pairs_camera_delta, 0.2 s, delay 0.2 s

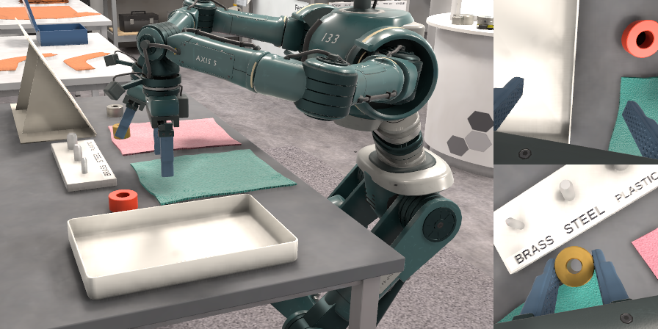R -280 -79 1449, -43 86 27, -6 -33 94, 36. L -150 -11 1158, -1 94 34, -23 -33 91, 110. Base. Camera 1316, 1 -94 -34

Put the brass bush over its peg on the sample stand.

R: position x=-22 y=+21 z=-66 rotation rx=+0.5 ry=-11.5 rz=-0.4 grip=-36 | L: position x=+0 y=+0 z=+0 rotation rx=+0.1 ry=+0.0 rz=+0.0
